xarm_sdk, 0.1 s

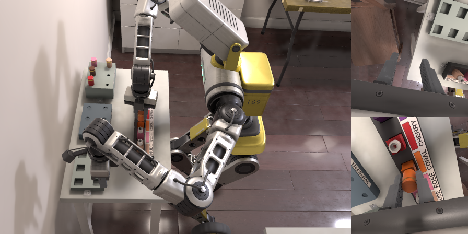R 323 45 95, 0 0 -100, -98 17 0, 23. L 420 377 207, 0 0 -100, 0 -100 0, 40. Base. Camera 301 938 1153, -8 -64 -76, -100 3 8
right.set_servo_cartesian([323.4, 44.9, 95.1, 179.9, -0.2, -100.1])
right.set_gripper_position(180)
left.set_servo_cartesian([420.4, 377.4, 206.6, 179.9, -0.1, 0.3])
left.set_gripper_position(309)
base.move(0.0, 0.0, 0.0)

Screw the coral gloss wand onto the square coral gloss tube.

right.set_servo_cartesian([323.4, 45.9, 93.1, 180.0, -0.2, -129.5])
right.set_gripper_position(142)
left.set_servo_cartesian([421.1, 377.7, 206.6, 179.8, 0.0, 0.3])
